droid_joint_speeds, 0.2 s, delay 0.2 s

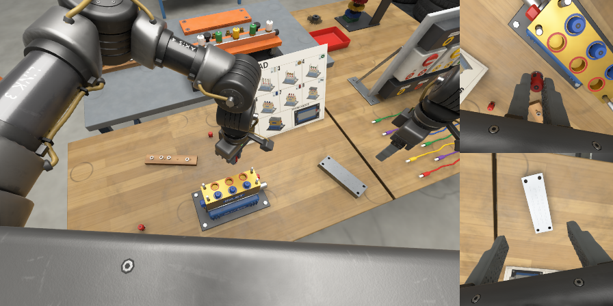R joints 109 59 -123 115 -70 1 100, 441 -417 252, 1 0 -100, -69 72 -1, 76. L joints 93 -2 -114 102 -66 -3 -113, 425 4 185, 1 0 -100, -81 59 -1, 16. Torso joints 873. Base. Head 3 60. Camera 116 3 751, 50 2 -87, 5 -100 0

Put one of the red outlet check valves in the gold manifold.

[0.00, 0.01, 0.00, 0.00, 0.00, 0.00, -0.01, 0.31, -0.07, -0.05, -0.05, 0.24, -0.02, -0.15, 0.01, 1.00, 0.000, 0.000, 0.000, 0.00, 0.00, 0.00]
